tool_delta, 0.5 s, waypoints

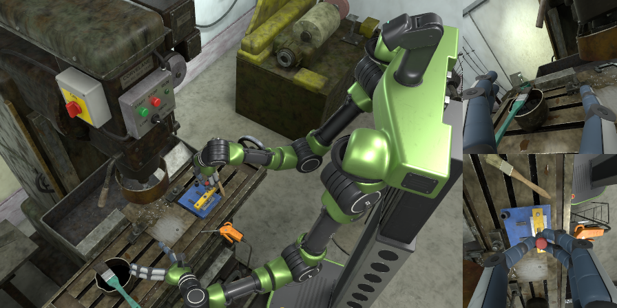R -85 1231 886, 4 100 -3, 81 -5 -58, 7, tips 0 -13 145, 12 12 146, -12 9 146. L -257 1202 575, -88 0 48, 43 44 79, 126, tips 0 75 145, 12 -74 147, -12 -74 147. Base. Camera 1355, 1 77 64, 100 -1 0

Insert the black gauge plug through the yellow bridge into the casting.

R484499510497501500493t500512495i500488495m500490496 L500500500t500500500 B500500500
